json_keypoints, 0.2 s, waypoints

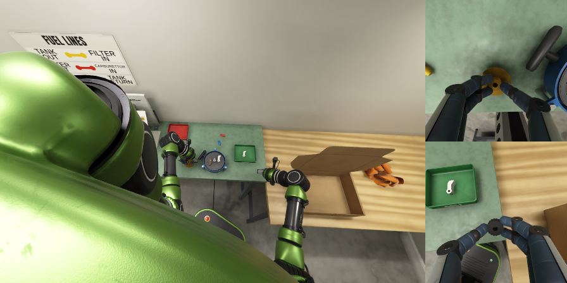R 495 -44 74, 43 18 -88, 46 -89 4, 18, tips 0 -21 145, 12 15 146, -12 14 146. L 317 355 29, -1 3 -100, 37 -93 -3, 11, tips 0 15 145, 12 -14 147, -12 -12 147. Base. Head 33 61. Camera 87 37 954, 40 26 -88, 55 -83 0
{"right": {"points": [442.8, -65.2, 179.9, 486.0, -26.6, 73.0, 503.6, -60.8, 74.7], "thumb": [0.0, -21.2, 145.0], "index": [11.5, 14.8, 146.0], "middle": [-11.5, 13.9, 145.8]}, "left": {"points": [318.2, 351.2, 149.1, 322.4, 340.3, 28.7, 311.0, 369.0, 29.7], "thumb": [0.0, 15.2, 145.0], "index": [11.5, -13.6, 146.7], "middle": [-11.5, -12.1, 146.5]}, "base": [0.0, 0.0, 0.000], "head": [0.584, 1.073]}

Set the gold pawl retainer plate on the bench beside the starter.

{"right": {"points": [442.4, -65.5, 179.9, 489.1, -33.5, 73.5, 499.8, -54.3, 74.5], "thumb": [0.0, -11.6, 141.9], "index": [11.5, 4.9, 142.4], "middle": [-11.5, 4.9, 142.6]}, "left": {"points": [317.2, 350.8, 138.8, 319.2, 345.4, 18.5, 311.9, 364.0, 19.3], "thumb": [0.0, 5.8, 141.4], "index": [11.5, -6.8, 144.2], "middle": [-11.5, -5.9, 144.4]}, "base": [0.1, 0.0, 0.000]}
